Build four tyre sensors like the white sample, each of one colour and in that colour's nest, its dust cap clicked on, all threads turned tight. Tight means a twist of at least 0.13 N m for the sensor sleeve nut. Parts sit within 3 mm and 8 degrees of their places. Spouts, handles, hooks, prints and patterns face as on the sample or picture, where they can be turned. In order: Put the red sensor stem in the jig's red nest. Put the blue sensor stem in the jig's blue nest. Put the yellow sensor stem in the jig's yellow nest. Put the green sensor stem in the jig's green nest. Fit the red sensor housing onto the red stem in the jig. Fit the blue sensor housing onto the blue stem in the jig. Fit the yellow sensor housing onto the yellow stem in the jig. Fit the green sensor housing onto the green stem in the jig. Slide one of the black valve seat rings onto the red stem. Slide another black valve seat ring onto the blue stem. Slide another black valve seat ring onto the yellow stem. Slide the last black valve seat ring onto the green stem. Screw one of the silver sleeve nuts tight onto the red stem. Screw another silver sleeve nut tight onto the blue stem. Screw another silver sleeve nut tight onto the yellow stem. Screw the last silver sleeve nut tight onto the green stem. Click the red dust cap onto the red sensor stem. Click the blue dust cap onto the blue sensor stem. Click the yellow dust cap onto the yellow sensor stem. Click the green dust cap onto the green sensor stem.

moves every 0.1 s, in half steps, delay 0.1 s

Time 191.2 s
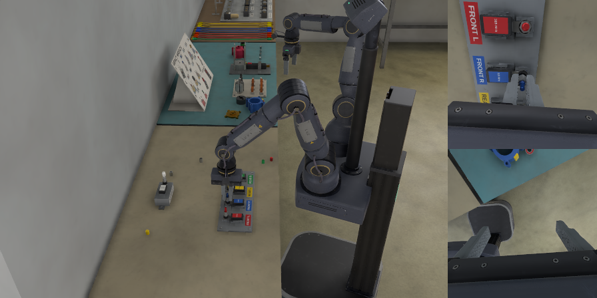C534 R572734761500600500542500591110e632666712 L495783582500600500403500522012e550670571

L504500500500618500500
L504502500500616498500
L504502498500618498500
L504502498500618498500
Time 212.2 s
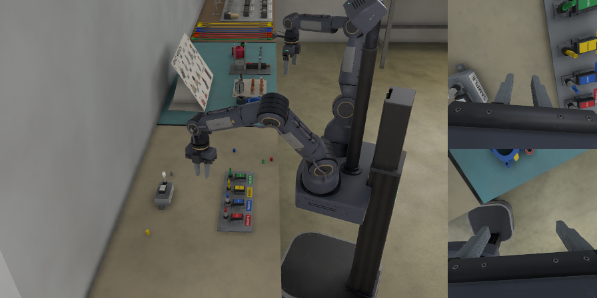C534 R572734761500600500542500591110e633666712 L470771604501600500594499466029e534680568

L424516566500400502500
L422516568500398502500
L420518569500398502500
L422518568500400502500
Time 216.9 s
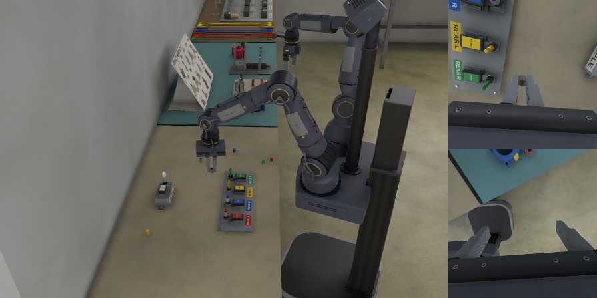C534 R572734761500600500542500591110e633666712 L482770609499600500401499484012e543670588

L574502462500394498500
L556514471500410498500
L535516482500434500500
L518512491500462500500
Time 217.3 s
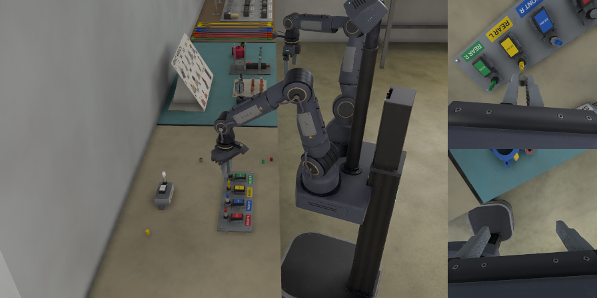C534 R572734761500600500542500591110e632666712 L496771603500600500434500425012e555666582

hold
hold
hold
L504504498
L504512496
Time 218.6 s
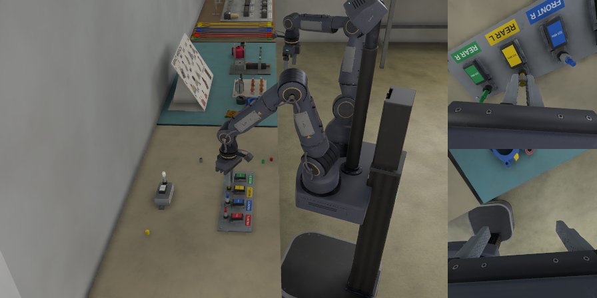C534 R572734761500600500542500591110e633666712 L497781602500600500442500419012e550667584

L502506500500546500500
L502502498500586500500
L502502498500610500500
L502502498500618500500
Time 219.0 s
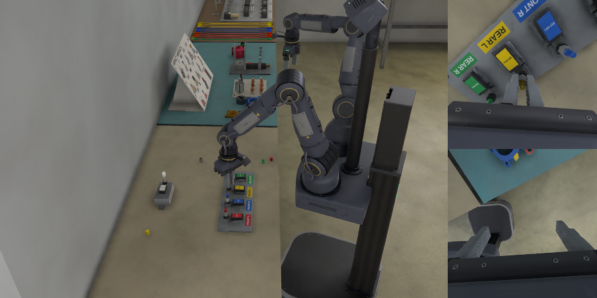C534 R572734761500600500542500591110e633666712 L497783602500600500420500439012e549668584

L502502500500620500500
L502502500500618500500
L504502500500618500500
L504502498500620500500
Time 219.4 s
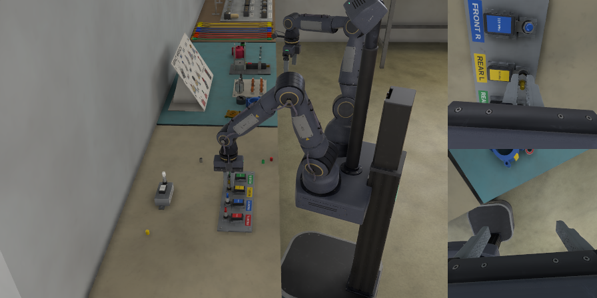C534 R572734761500600500542500591110e632666712 L497783602500600500402500517012e548669580

L504502498500618498500
L504502498500618498500
L504502498500620498500
L504502498500618498500
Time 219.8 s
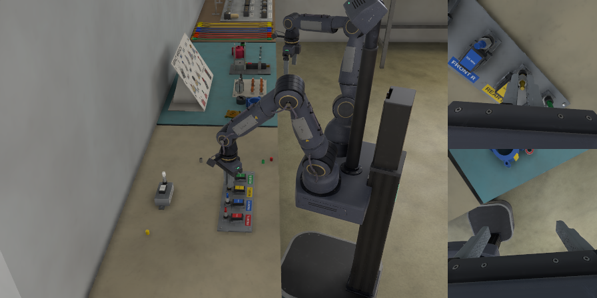C534 R572734761500600500542500591110e633666712 L497783602500600500448500585012e548669577

L504502498498620498500
L506502498498620500500
L506502498500620500500
L504502496500620498500
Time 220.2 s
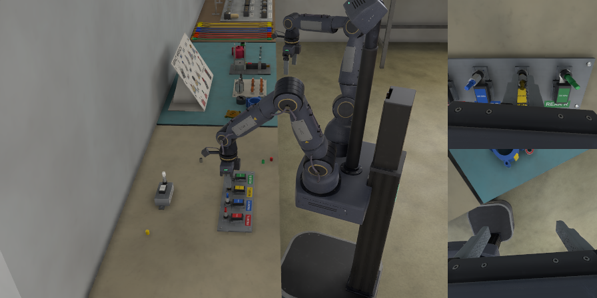C534 R572734761500600500542500591110e633666712 L497783602500600500527500596012e547670575

L504504496498618498500
L504504496498618498500
L504502498498620500500
L504502496498620500500
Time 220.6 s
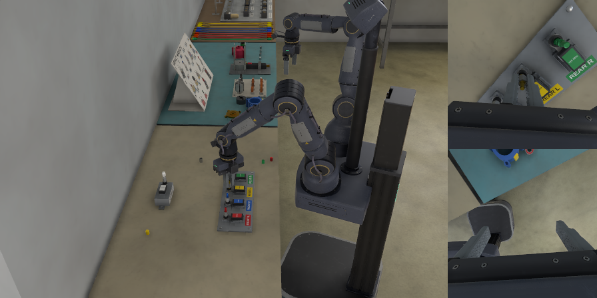C534 R572734761500600500542500591110e633666712 L497783602500600500590500544012e547671573

L504502496500620500500
L504502496500618500500
L504502496498620500500
L502502498498618500500
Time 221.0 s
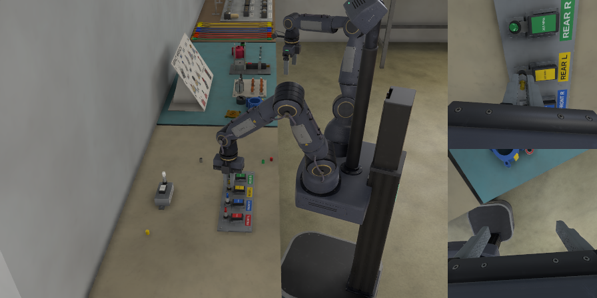C534 R572734761500600500542500591110e633666712 L497783602500600501592501462012e546672570

L502502498498618500500
L502502498498620500500
L502502498500618500500
L502502498500610500500
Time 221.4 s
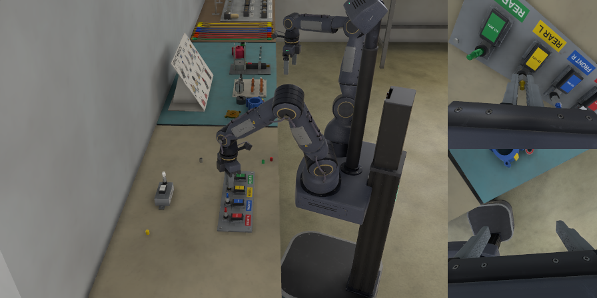C534 R572734761500600500542500591110e632666712 L497783602500600500534500406012e546673568

L502502498500570500500
hold
hold
hold
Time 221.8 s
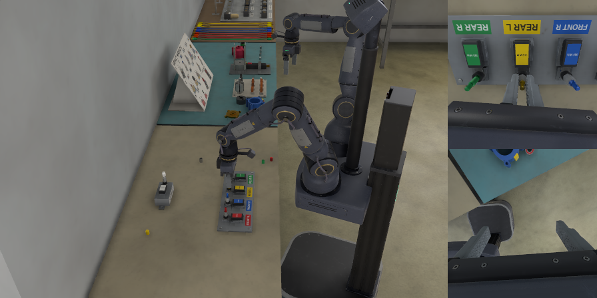C534 R572734761500600500542500591110e632666712 L497783602500600500483500402012e545674566

L502502498500500500510
hold
hold
hold
hold
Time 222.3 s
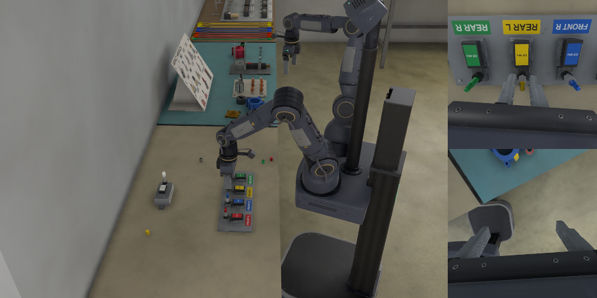C534 R572734761500600500542500591110e632666712 L497783602500600500482500402022e545674566

hold
L502498498500482500500
L502498498500448500500
L502498500500418502500
L502498502500396502500
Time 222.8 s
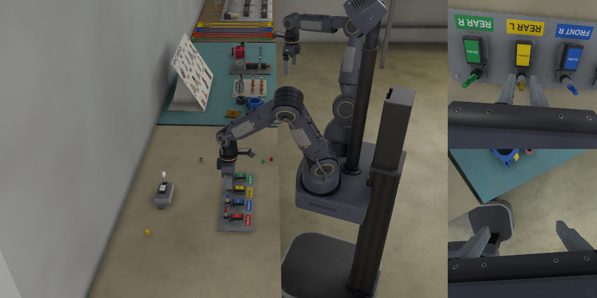C534 R572734761500600500542500591110e633666712 L497783602500600500506500400022e546673567

L502498500500388500500
L500498498500382500500
L500498498500380500500
L502498500500382500500
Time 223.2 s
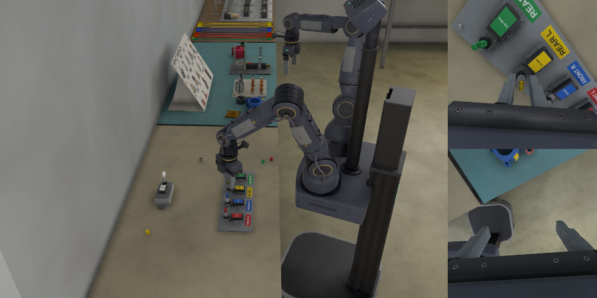C534 R572734761500600500542500591110e633666712 L497783602500600499569500427022e546673569

L502498500500384500500e500498504
L502500500500384500500
L502500498500382500500
L502498500500382500500
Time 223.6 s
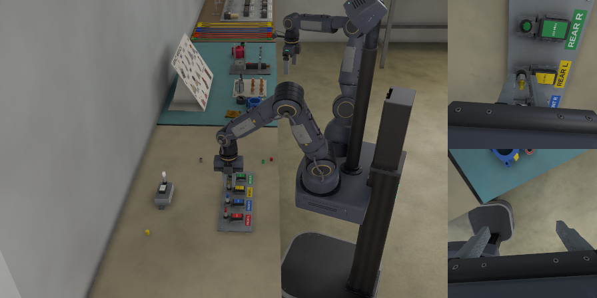C534 R572734761500600500542500591110e633666712 L497783602500600499599500513022e546672572

L502498500500382500500
L502498500500384500500
L500498498500384502500
L500498500500384502500
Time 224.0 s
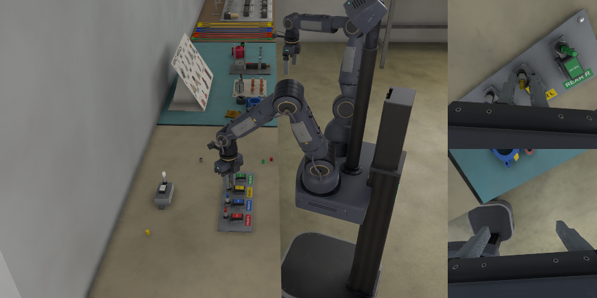C534 R572734761500600500542500591110e633666712 L497783602501600500565500576022e547671573

L502500500500380500500
L502500500500382500500
L502498498502382500500
L502498498502384500500
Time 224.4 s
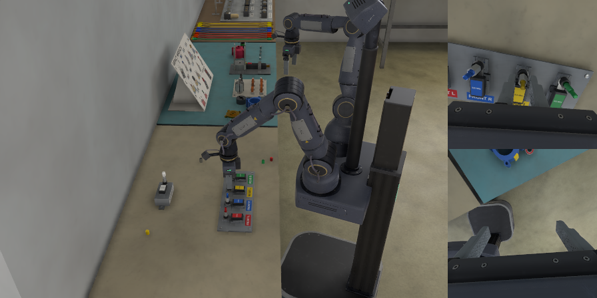C534 R572734761500600500542500591110e633666712 L497783602500600500486500599022e547670576

L502498498500384500500
L502498500500384500500
L502498500500382500500
L502498500500380500500
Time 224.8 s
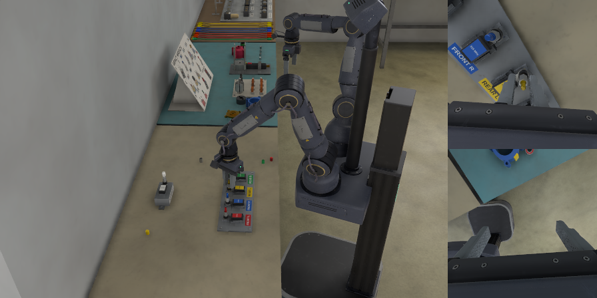C534 R572734761500600500542500591110e633666712 L497783602500600500418500557022e548669579

L502500500500388500495
L502500500500400500500
L502500498500426500500
L500498498500464500500
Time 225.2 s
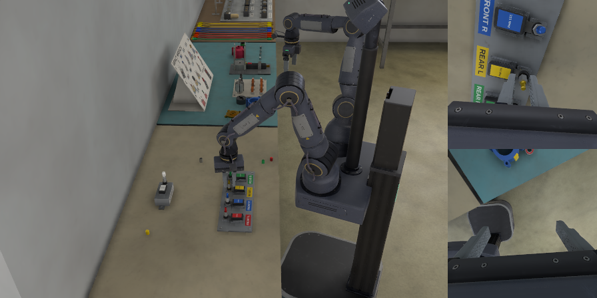C534 R572734761500600500542500591110e633666712 L497783602500600500403500475018e549668583

L500498500500490500500
hold
L502500500500500502491
hold
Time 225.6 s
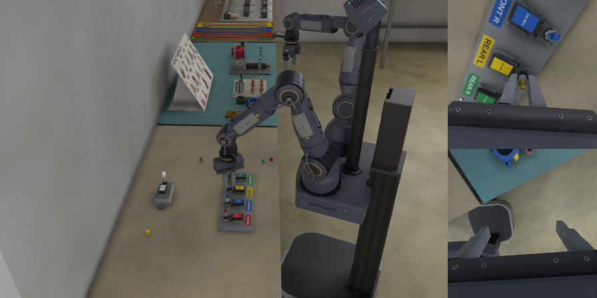C534 R572734761500600500542500591110e633666712 L497783602500600500406500466017e549668583

hold
hold
L502500498500522500500
L502500498500560500500
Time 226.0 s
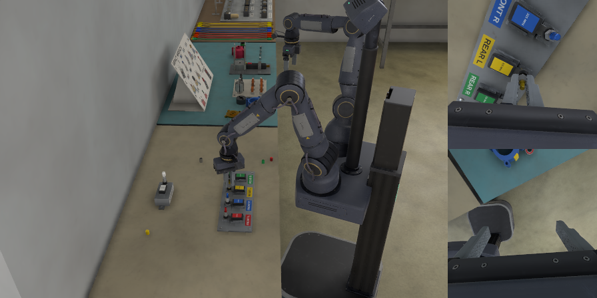C534 R572734761500600500542500591110e633666712 L497783602499600500406500467012e549668582

L502500498500592500500
L502500498500610500500
L502500498500614500500
L504500500498616500500
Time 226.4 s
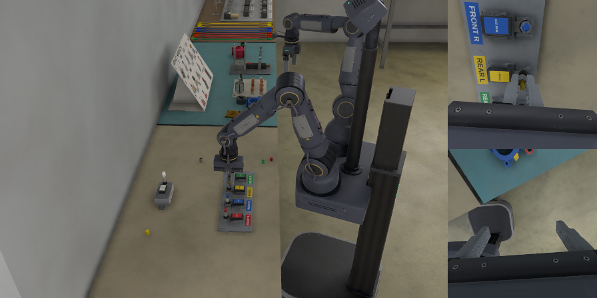C534 R572734761500600500542500591110e633666712 L497783602499600501403499522012e548669580

L504502500498616500500
L504502500500618498500
L504502498500616498500
L504502498500618498500
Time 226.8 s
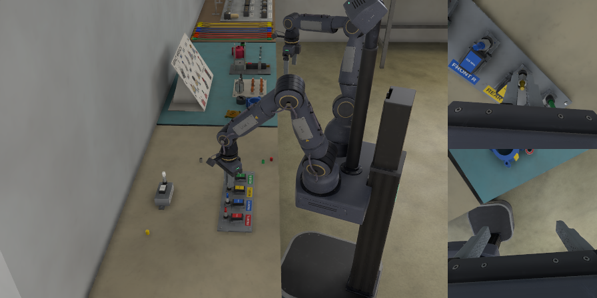C534 R572734761500600500542500591110e633666712 L497783602500600500460499592012e548670577

L504502498500618498500
L504502498498616498500
L504502498498618500500
L504502498500616500500
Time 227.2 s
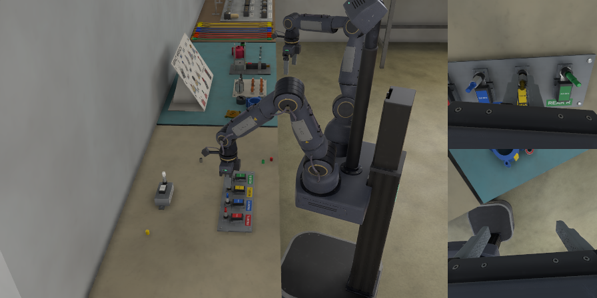C534 R572734761500600500542500591110e633666712 L497783602500600500532500595012e547670575

L504504498500618498500
L504504498498618498500
L504504498498618500500
L504504498500618500500
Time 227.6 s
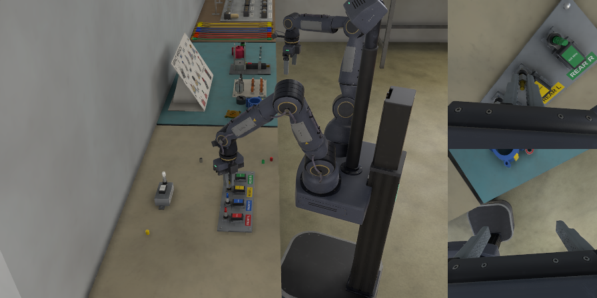C534 R572734761500600500542500591110e633666712 L497783602500600500592500540012e547671573

L504504498500618498500
L504504498498618498500
L504504498498618500500
L504504498500618500500e495510480
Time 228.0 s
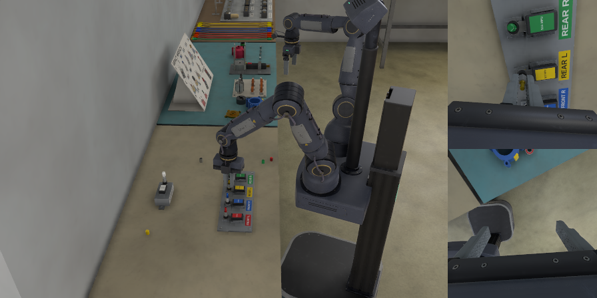C534 R572734761500600500542500591110e633666712 L497783602500600500586500449012e546672570

L504504496500618498500
L502504498500618498500
L502504498500614500500
L502504498500606500500
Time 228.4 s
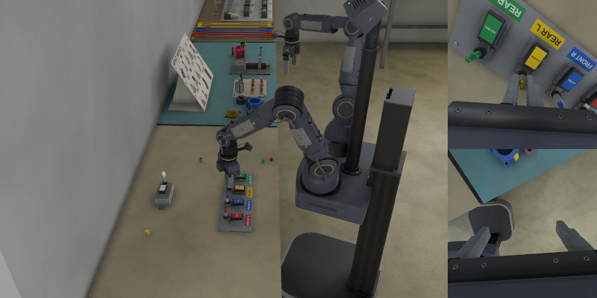C534 R572734761500600500542500591110e633666712 L497783602500600500529500404012e546674567

L502504498500582500500
L502504498500542500500
hold
hold
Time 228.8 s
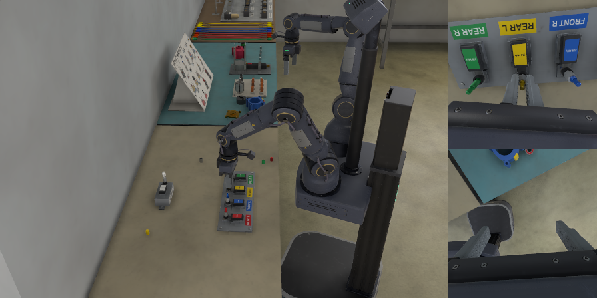C534 R572734761500600500542500591110e632666712 L497783602500600500474500404012e545675565

hold
L502504498500498500510
hold
hold
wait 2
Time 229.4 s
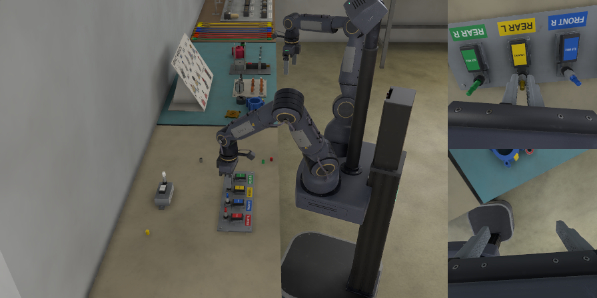C534 R572734761500600500542500591110e632666712 L497783602500600500473500404021e545675565

L502498500
L502498500500480500500
L502498500500448500500
L502498500500416500500
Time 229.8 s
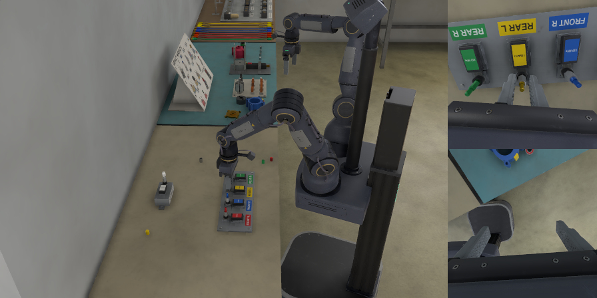C534 R572734761500600500542500591110e633666712 L497784602500600500478500402022e545675565

L502498500500396500500
L502498500500384500500
L502498500500382500500
L502498498500382500500
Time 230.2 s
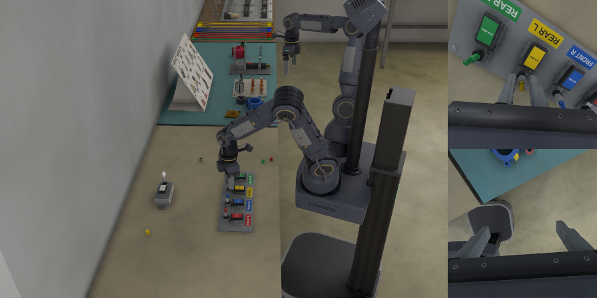C534 R572734761500600500542500591110e633666712 L497784602500600500544500410022e545673568

L502498498500382500500
L502498500500384500500
L502498500500384500500
L500498498500382500500
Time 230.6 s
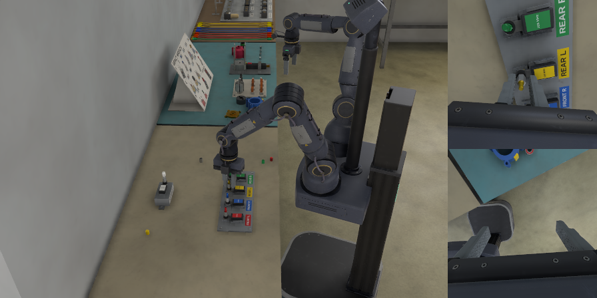C534 R572734761500600500542500591110e633666712 L497783602500600500599500484022e546672571

L500498498500384500500
L502500500500380500500
L502500500500382500500
L502498500500382500500
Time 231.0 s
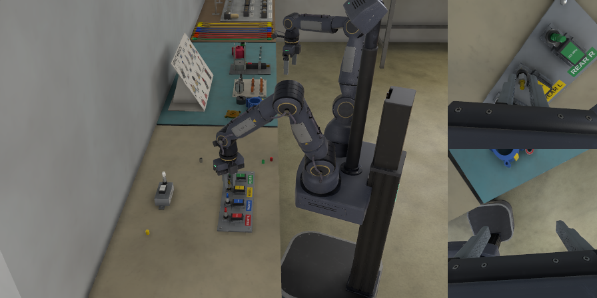C534 R572734761500600500542500591110e633666712 L497783602500600500579500562022e547671573

L502498498500380500500
L502498500500384500500
L502498500500382500500
L502498500500382500500
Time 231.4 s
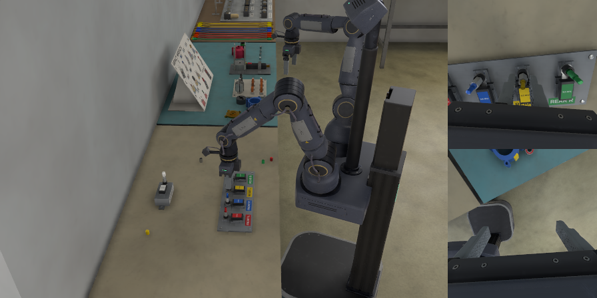C534 R572734761500600500542500591110e633666712 L497783602500600500517500599022e547670575

L502500498500382500500
L502500498500380500500
L500498500500382502500
L500498500500382502500
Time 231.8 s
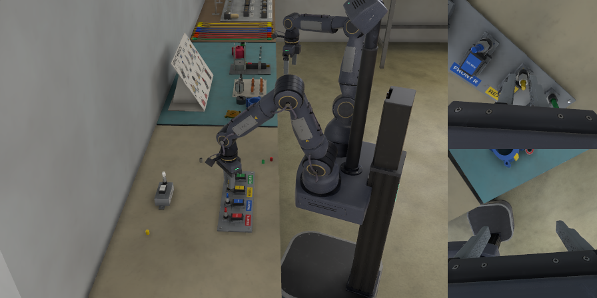C534 R572734761500600500542500591110e633666712 L497783602501600500438500578022e548670578

L502498500500384500500
L502498498502388500495
L502498500500400500500e502498506
L502500498500428500500
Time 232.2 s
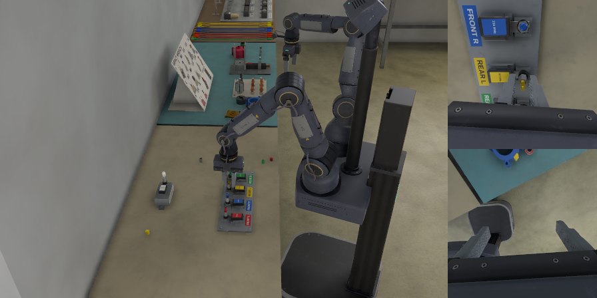C534 R572734761500600500542500591110e633666712 L497783602500600500400500507022e548669581

L502500498500464500500
hold
hold
L502498500500500500492
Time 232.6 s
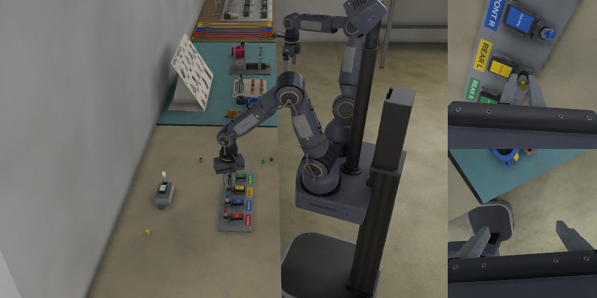C534 R572734761500600500542500591110e633666712 L497783602500600500403500474017e549669582

hold
hold
hold
L502500500500522500497
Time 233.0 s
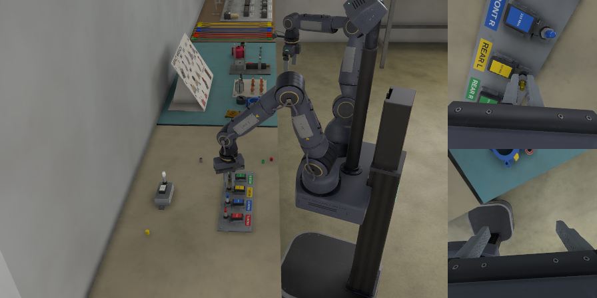C534 R572734761500600500542500591110e633666712 L497783602500600500403500474012e549669582

L502500500500560500497
L502500500500592500497
L502500500500610500497
L502500500500614500505
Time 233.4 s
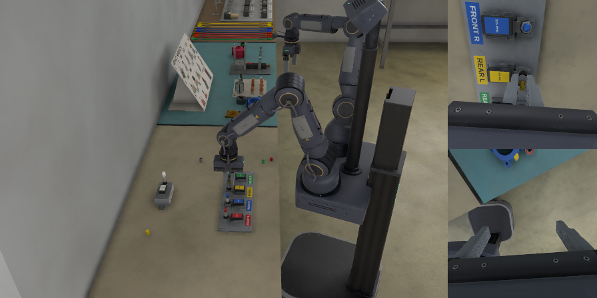C534 R572734761500600500542500591110e633666712 L497783602500600500402500520012e548669580

L504500500500618498500
L504500500500618498500
L504500498500618498500
L504500498500618498500
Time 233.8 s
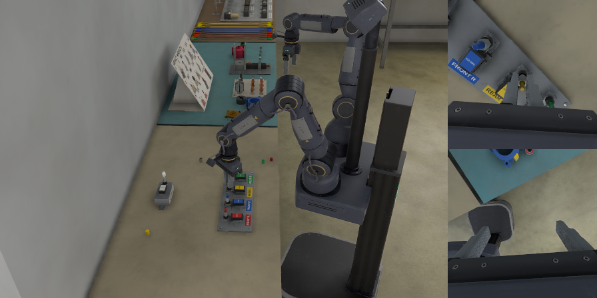C534 R572734761500600500542500591110e633666712 L497783602500600500459500591012e548670577

L504502498500618498500
L506502498500616498500
L506502498500618498500
L506502496498618498500
